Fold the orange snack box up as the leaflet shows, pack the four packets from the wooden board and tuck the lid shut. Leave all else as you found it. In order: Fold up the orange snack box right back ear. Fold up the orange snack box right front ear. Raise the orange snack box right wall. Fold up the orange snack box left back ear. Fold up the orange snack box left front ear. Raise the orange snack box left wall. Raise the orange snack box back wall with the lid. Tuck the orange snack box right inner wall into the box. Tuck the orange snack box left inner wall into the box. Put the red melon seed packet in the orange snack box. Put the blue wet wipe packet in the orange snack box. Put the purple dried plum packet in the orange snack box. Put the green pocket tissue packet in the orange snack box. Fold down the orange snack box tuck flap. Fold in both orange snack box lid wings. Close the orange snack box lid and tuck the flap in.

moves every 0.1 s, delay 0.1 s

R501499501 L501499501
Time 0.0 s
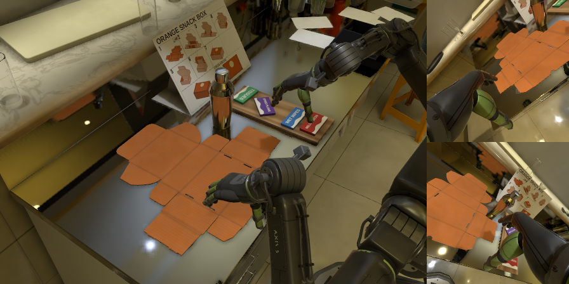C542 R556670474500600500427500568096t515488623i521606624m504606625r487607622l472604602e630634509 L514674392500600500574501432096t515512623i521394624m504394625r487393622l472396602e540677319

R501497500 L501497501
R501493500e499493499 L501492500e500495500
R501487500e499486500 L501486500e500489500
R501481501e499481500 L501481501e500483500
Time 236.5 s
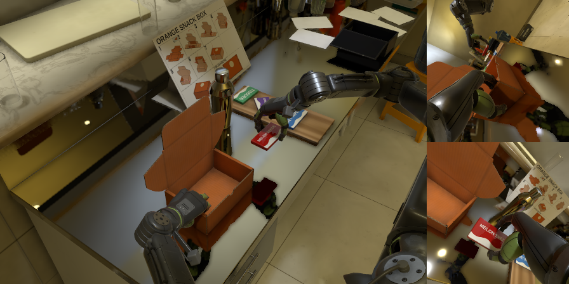C542 R542693476500600500422500563053t515512624i523580625m506580625r490543556l478542551e631661488 L487710417497589546431532435033t515477625i524429626m506429625r490460567l479461560e501669313

R459499465e449502485
R459500466e450502481
R459501466e452503477
R460502467e455502474
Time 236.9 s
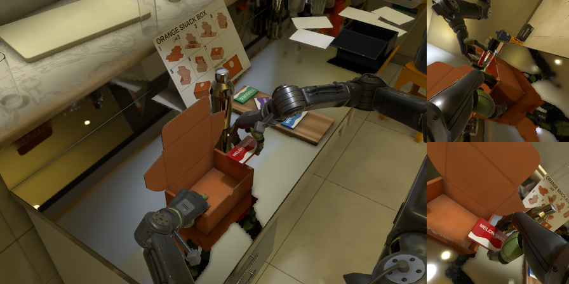C542 R523693461501600500423500563053t515512624i523580625m506580625r490543556l478542551e608663481 L487711416497589546431532435033t515477625i524429626m506429625r490460567l479461560e501669313

R463511471e462503474
R467523477e472508476
R477537488e485515481
R487546498e496520487
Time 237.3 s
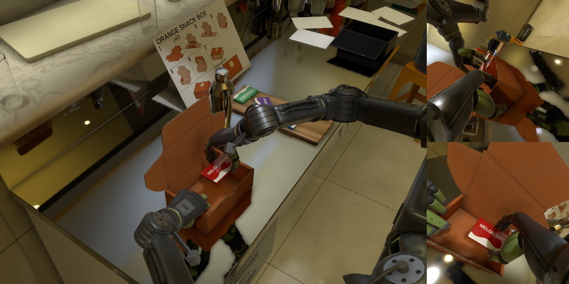C542 R506699448501600500423500563053t515512624i523580625m506580625r490543556l478542551e591664470 L487711416497589546431532435033t515477625i524429626m506429625r490460567l479461560e501669313

R493543502e501519491
R497535503e502515493
R499525502
R501517501
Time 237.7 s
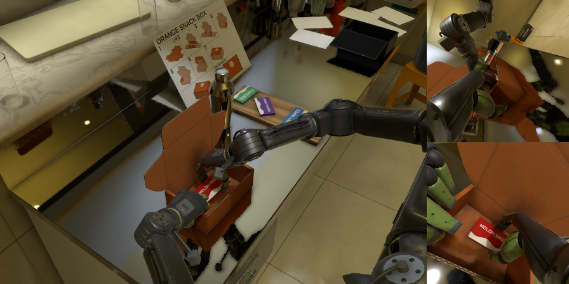C542 R501717447501600500422500563053t515512624i523580625m506580625r490543556l478542551e590672466 L487710416497589546431532435033t515477625i524429626m506429625r490460567l479461560e501669313

R501508501
hold
hold
hold
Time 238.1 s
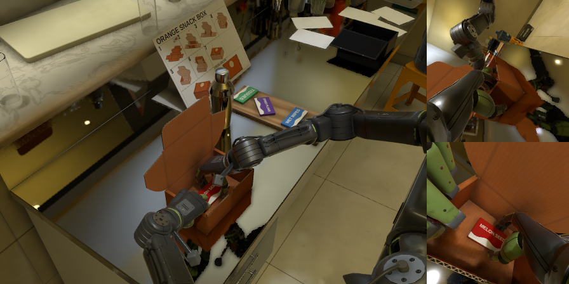C542 R501722448500600500422500563053t515512624i523580625m506580625r490543556l478542551e590674465 L487710416497589546431532435033t515477625i524429626m506429625r490460567l479461560e501669313

R502499500500501500500
Rt500516498i500493500m500491498
Rt500505500i500498500m500497500
Rt500499500i500501500m500501500
Rt500497500i500503500m500503500
Rt500496500i500505500m500505500
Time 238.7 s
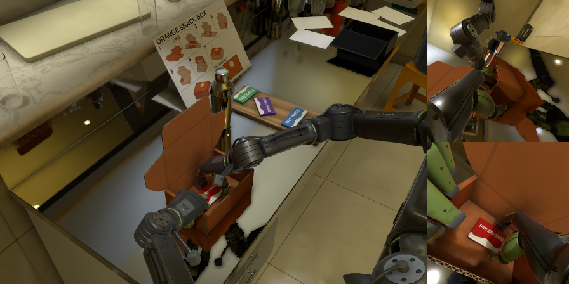C542 R501722448500600500423500564055t515511624i524581625m506580625r490543556l478542551e590674465 L487710416497589546431532435033t515477625i524429626m506429625r490460567l479461560e501669313

Rt500492500i500508500m500509500r500498504l501498504
Rt500494500i500506500m500510500r500499504l500499503
Rt500497500m500509500r500498507l501498506
R501495501r500500504
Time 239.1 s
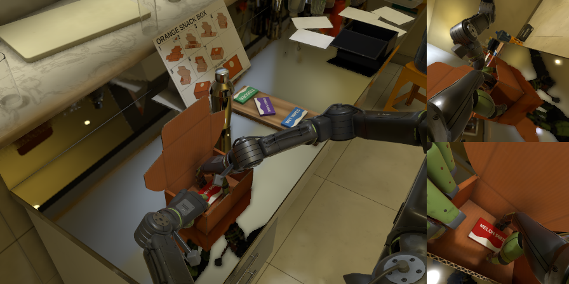C542 R501722447500600500423500564069t515504624i524589625m506588625r490542559l478540553e590674465 L487710416497589546431532435033t515477625i524429626m506429625r490460567l479461560e501669313

R502477499r500500503l500500502
R504456498r500500502l500500502
R507448498m500497500e495477509
R510449501r500499503l501499503e498476511
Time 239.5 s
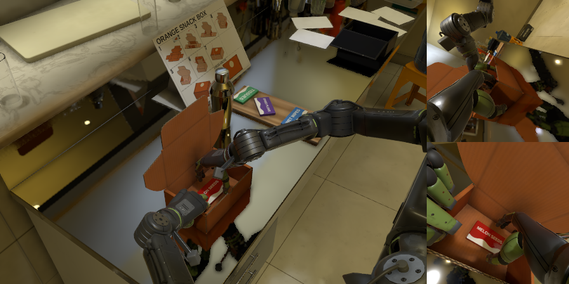C542 R501712447500600500423500564072t515504624i524589625m506593625r490541563l478540557e590670466 L487711416497589546431532435033t515477625i524429626m506429625r490460567l479461560e501669313

R519460512r500500502
R529473524499499500500r500499501
R536486532
R538494535500499500500
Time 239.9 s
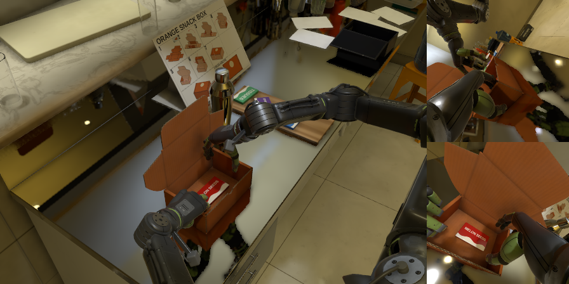C542 R509695452500600500423500564071t515504624i524589625m506591625r490541566l479539560e595663474 L487711416497589546431532435033t515477625i524429626m506429625r490460567l479461560e501669313

R538497536e542496523
R538497536500499499500
R537497536
R537499537
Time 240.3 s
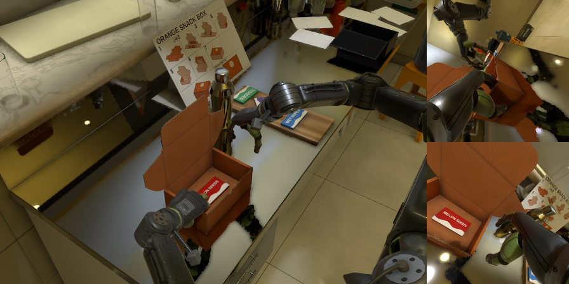C542 R525693468500600500422500563071t515504624i524589625m506590625r490540566l479539560e614662484 L487710416497589546431532435033t515477625i524429626m506429625r490460567l479461560e501669313

R535501538500499500500
R535503538
R534504539
R532506539e542489503
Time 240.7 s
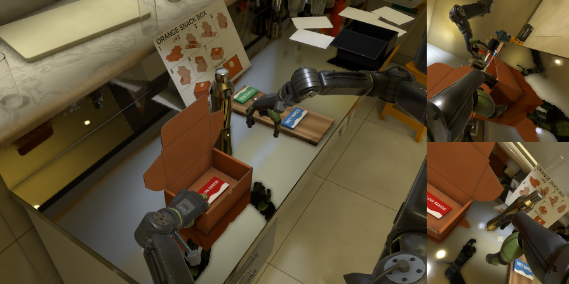C542 R543694487500600500421500562071t515504624i524589625m506590625r490540566l479539560e639659489 L487710416497589546431532435033t515477625i524429626m506429625r490460567l479461560e501669313

R531508539e538488501
R530508540500499500500e534492498
R530508541
R530508540
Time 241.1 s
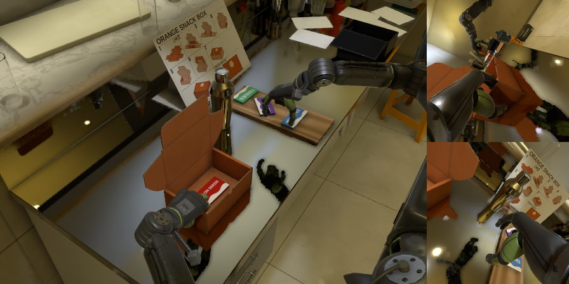C542 R555698503501600500421500561071t515504624i524589625m506590625r490540566l479539560e651656489 L487710417497589546431532435033t515477625i524429626m506429625r490460567l479461560e501669313

R530509540500500501500
R530509540
R531509540
R528508537
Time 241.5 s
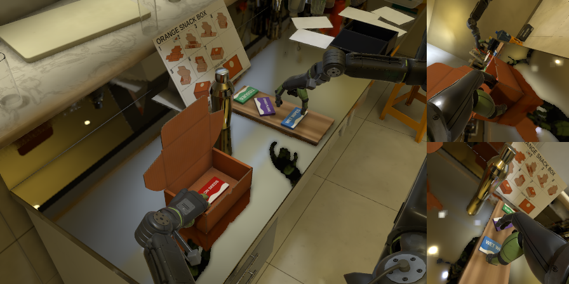C542 R569702521500600499420500561071t515504624i524589625m506590625r490540566l479539560e662653487 L487710417497589546431532435033t515477625i524429626m506429625r490460567l479461560e501669313

R517503522501500500500
R506500506
hold
hold
